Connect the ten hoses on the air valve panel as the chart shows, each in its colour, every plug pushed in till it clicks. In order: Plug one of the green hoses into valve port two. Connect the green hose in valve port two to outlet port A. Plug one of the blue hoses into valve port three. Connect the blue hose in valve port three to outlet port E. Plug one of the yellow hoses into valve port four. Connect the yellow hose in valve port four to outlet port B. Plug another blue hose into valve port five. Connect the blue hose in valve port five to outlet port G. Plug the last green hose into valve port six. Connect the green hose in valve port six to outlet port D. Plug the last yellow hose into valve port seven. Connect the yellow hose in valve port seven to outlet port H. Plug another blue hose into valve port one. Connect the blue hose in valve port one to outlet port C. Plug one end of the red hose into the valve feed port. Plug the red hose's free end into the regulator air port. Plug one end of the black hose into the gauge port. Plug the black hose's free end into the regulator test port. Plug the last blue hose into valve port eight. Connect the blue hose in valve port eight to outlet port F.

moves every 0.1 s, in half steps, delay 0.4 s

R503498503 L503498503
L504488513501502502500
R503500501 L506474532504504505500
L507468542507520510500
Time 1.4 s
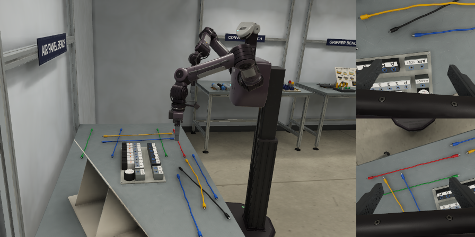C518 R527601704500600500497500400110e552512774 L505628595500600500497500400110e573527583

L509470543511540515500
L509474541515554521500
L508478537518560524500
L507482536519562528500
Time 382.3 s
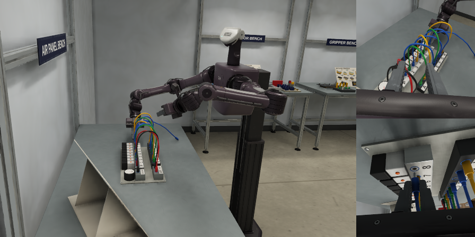C518 R443666673508573432599498511012e501599756 L485599588443547567576500565033e603570552

R503508501
R503510501
R503512501
R503514501
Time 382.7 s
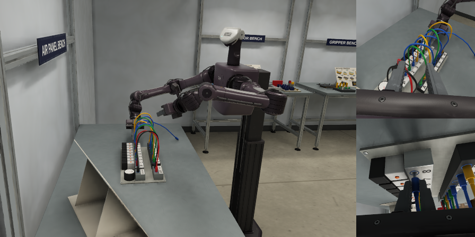C518 R443668673508573432599499510012e501600756 L485599588443547567576500565033e603570552

R503516501 L501500502
R503518501
R503520501
R503520501
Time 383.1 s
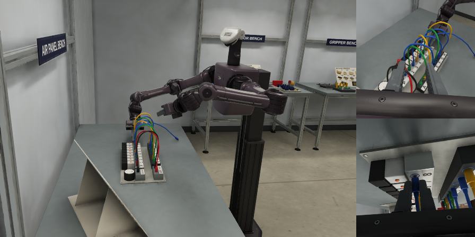C518 R443670673508573432599499511012e501600755 L485599588443547567576500565033e603570552

R503522501
R503524501
R503520501
R503516501
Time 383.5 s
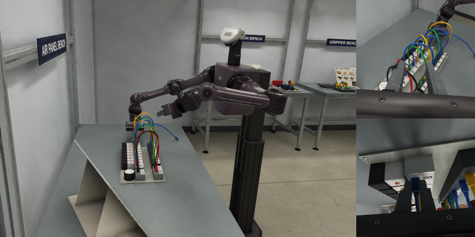C518 R443671673508573432599499511012e501601754 L485599588443547567576500565033e603570552

R503510501
R503506501
hold
hold
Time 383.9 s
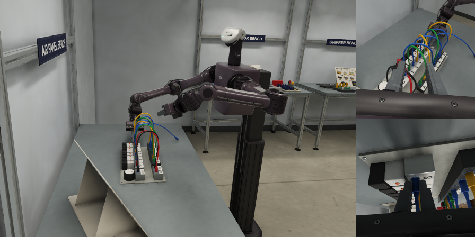C518 R443671673508572431599499511012e501601754 L485599588443547567576500565033e603570552

R503500501
R503496501502502499514
R503496501502502499512
R503496501500500500500
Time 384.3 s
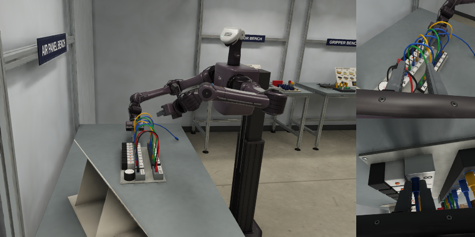C518 R443671673508573432599499511012e501601754 L485599588443547567576500565033e603570552

Re496492495
hold
hold
R504496505
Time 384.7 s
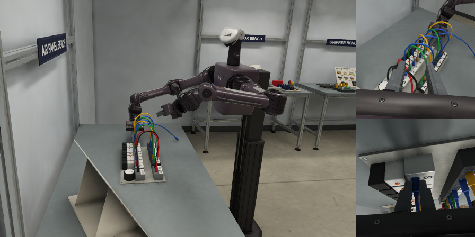C518 R443671672508574433599498510012e501601755 L484599588443548567576500565033e603570552

R502488512
R501476523
R498458534
R500448546
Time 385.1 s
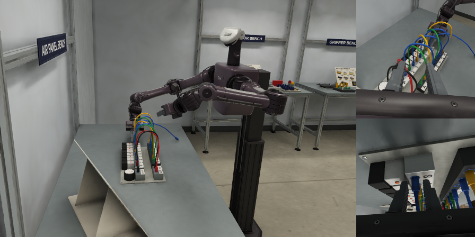C518 R443671672508573433599498510024e501600756 L485599588443547567576500565033e603570552

R514452552
R531466557497498499500
R553480567499500498500
R570492577505502496500
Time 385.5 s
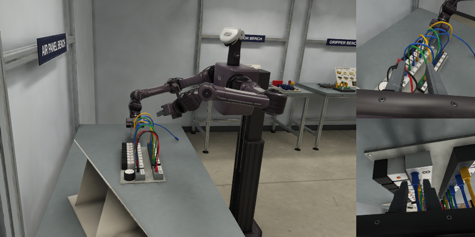C518 R443664678508573433599498510024e502597762 L485599588443547567576500565033e603570552

R577498579508506493500
R580502575512508490509
R584506574518512484500
R585508572525516480500e542474548
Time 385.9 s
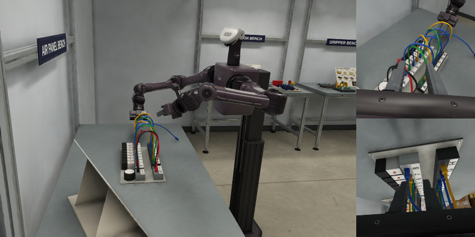C518 R451657692508574433599497510024e511596779 L485599588443547567576500565033e603570552

R588506567533520473500e527468533
R588504558540524467500e507470515
R586504546547524464500e484468497
R585504536549524464500e467468483
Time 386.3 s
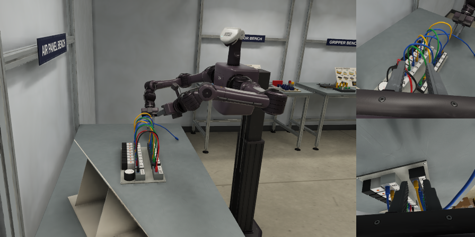C518 R469658709510580442599487500033e523592793 L485599588443547567576500565033e603570552

R581508523547520469500e461466477
R572514517540514473500e457462471
R554518512524508484500e473470481
R533520506511504494500e486486490
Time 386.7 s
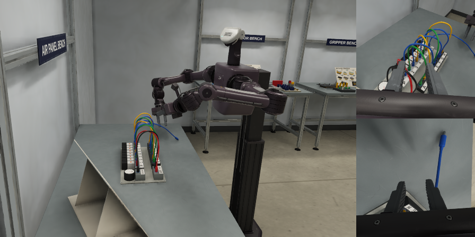C518 R488659720523591466591468475033e522584794 L485599588443548567576500565033e603570552

R518514503e494492495
Re494498495
hold
hold
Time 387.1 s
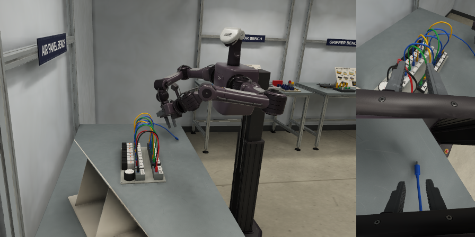C518 R502663723535592486582462458033e517578791 L484599588443547567576500565033e603570552

hold
hold
R505514494499500498496e488500489
R509532489e479498481
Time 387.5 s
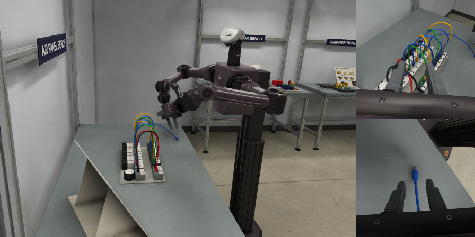C518 R503664724536592486582462457033e517578791 L485599588443548567576500565033e603570552

R508540487502500499500e476500476
R510542486e478502477
R513538489500500500500
R511530494
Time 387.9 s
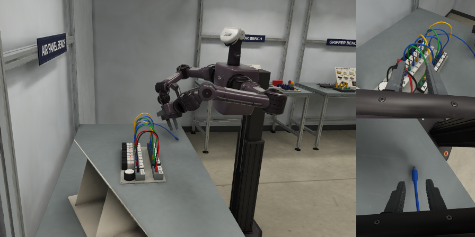C518 R503668722537592487582461458033e515578789 L485599588443548567576500565033e603570552

R511524496
R510520499
R508516500
R506512500
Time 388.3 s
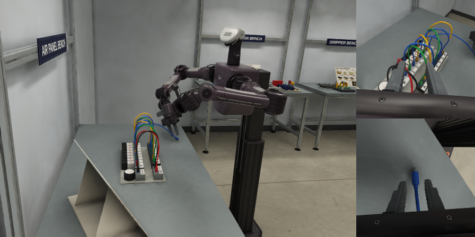C518 R506677719537592487582461457029e512579786 L485599588443547567576500565033e603570552

R504508501
R504504501
hold
R503500501
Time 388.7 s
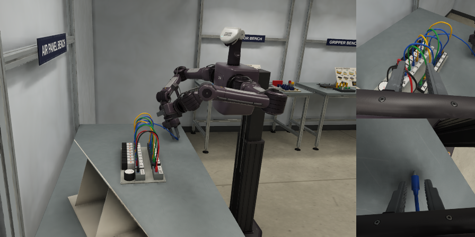C518 R507680719537592487582461457029e512581785 L485599588443547567576500565033e603570552

R501500502500500500471
hold
hold
hold
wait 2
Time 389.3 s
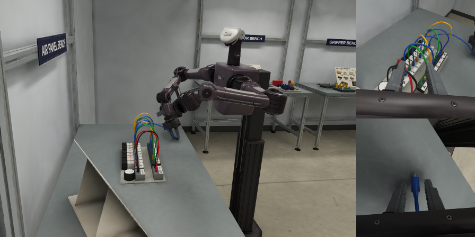C518 R507681719537592487582461457029e512582785 L485599588443547567576500565033e603570552

hold
hold
R498484488
R493470471499502503500
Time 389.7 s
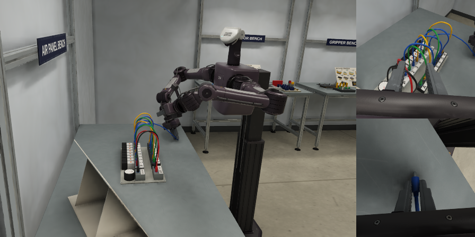C518 R507681719537592487582461457012e512582785 L485599588443547567576500565033e603570552

R481474447494510514500
R470484424488522529500
R459488410487534538500e496504495
R454488406484544543500e492506488
R449484405484550543500e488518481
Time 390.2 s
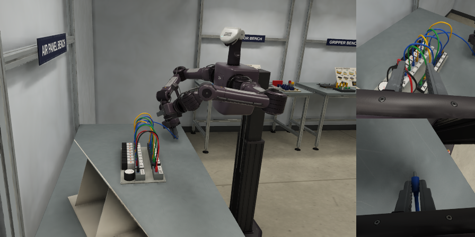C518 R505677712532593484582464455012e510581784 L485599588443548567576500565033e603570552

R446478408485554540500e478526463
R441474412487554540500e464522440
R440472416491554538500e454520414
R437468419495554537500e449522390
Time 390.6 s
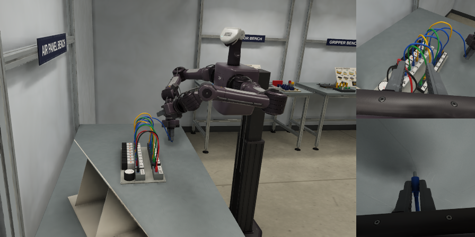C518 R495674691496595470572482433012e509583781 L485599588443548567576500565033e603570552

R436466424497550537500e457524369
R442470434499544536500
R448476447500536534500e491538383
R460490465501522523500e505542429
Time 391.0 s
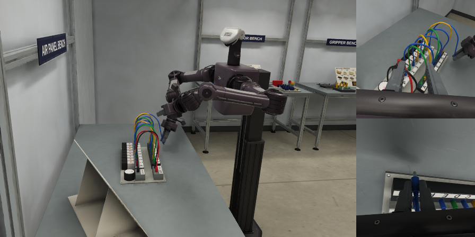C518 R479667670454585476539495408011e500588763 L485599588443548567576500565033e603570552

R474506483501510510500e510534472
R487508498e506516492
R497502503
hold
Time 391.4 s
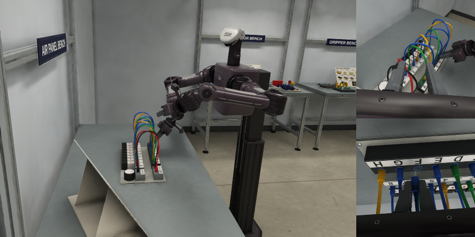C518 R469663659435575488519500402011e497596740 L485599587443547567576500565033e603570552

hold
R502500499
R500504500
R501508502498500501500e504510507
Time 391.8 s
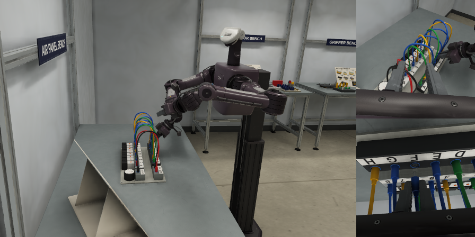C518 R467665659433574489517500401011e497598740 L485599588443548567576500565033e603570552

R503508501e507516508
R503508501e506514505
R501508502e504510505
R501508502e506510505
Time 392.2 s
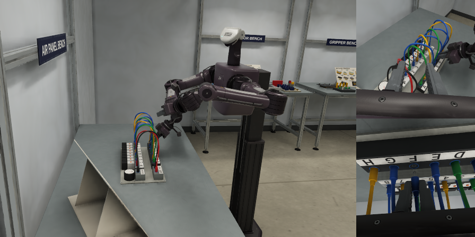C518 R467666658433573488517500401011e498599740 L485599588443547567576500565033e603570552

R501508504e504510507
R503508503e504508505
R503508501e503508503
R503510501e503508503
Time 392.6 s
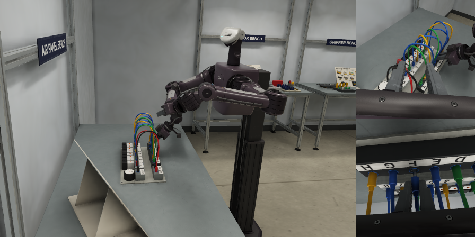C518 R467668658433573488517500401011e499602742 L485599588443547567576500565033e603570552

R503512501e503508503
R503512501e503506503
R503514501e503504501
R503518501
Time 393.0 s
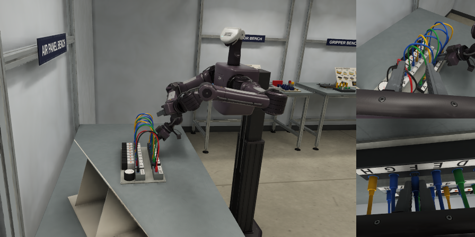C518 R467670658433573488517500401011e500604743 L485599588443548567576500565033e603570552

R503520501
R503518501
R503522501
R503526501
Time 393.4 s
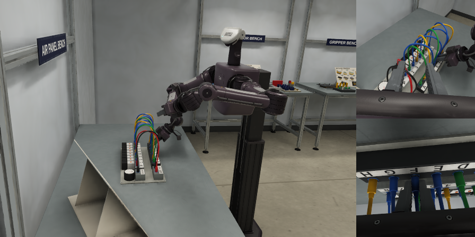C518 R467671658432573488517500401011e501605744 L485599588443547567576500565033e603570552

R503522501
R503518501501498496500
R503512501
R503508501
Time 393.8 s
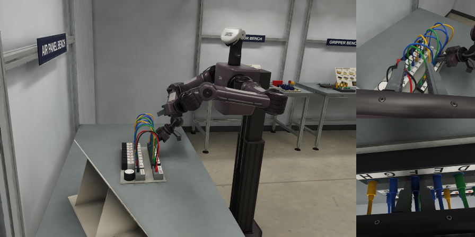C518 R467671658431572488517500401012e501605744 L485599588443547567576500565033e603570552

hold
hold
hold
hold
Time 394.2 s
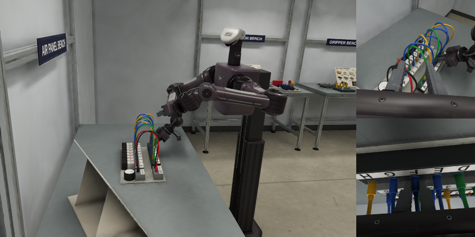C518 R467671658432573488517500402012e501605744 L485599588443547567576500565033e603570552

R503502501
R503496501499500498515
R503496501500500500512
hold
hold
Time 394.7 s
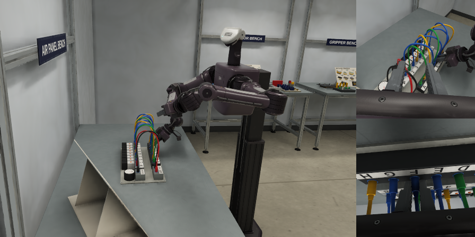C518 R467671658433573488517500402012e501605744 L485599588443547567576500565033e603570552

R504496501
R511486503
R522476504e521536508
R533462506e546572506
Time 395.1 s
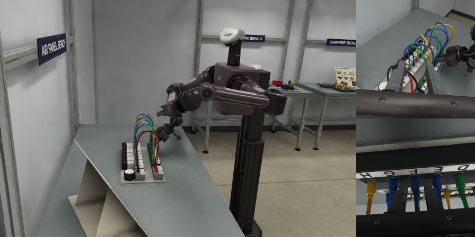C518 R467671658432573488517500402024e501606744 L485599588443547567576500565033e603570552

R543450512500500500500e575602498
R535456533e587596510
R525470559503498501500e573562540
R512480572513476502500e521496579
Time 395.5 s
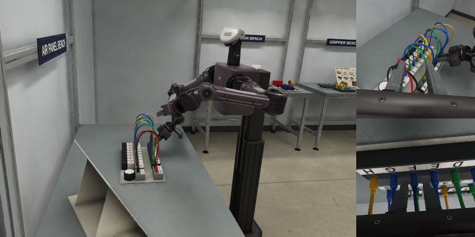C518 R472666658433573488518500402024e507614745 L485599588443547567576500565033e603570552

R501488575525450500500e468428619
R496492573528438502500e461384636
R494492567528434502500
R494488561525432507500
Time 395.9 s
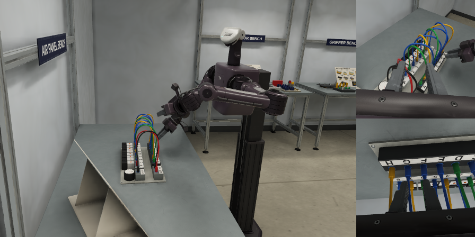C518 R477659669434574485526504403024e521627755 L485599588443547567576500565033e603570552

R495484556522432510500
R493480552521432512500
R491478551520434517500
R490478549517434520500
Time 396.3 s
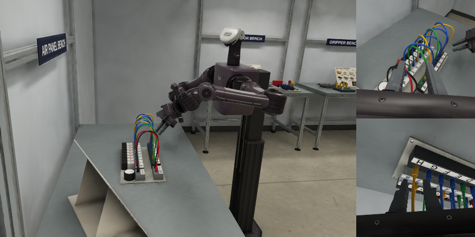C518 R476657684443577471567524430024e518603783 L484599588443548567576500565033e603570552

R490476547515434522509
R489472545515436527500
R490470543514438531500
R492470540513438534500
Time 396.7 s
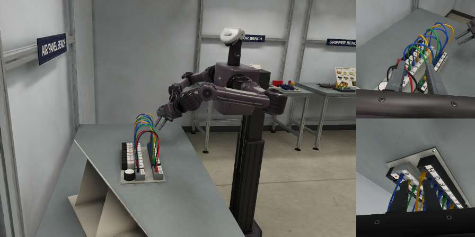C518 R474652695452576456588541476024e530589798 L485599588443547567576500565033e603570552

R492468540511440536500
R489466539510442539500
R491464537511444541500
R489460533509444543500
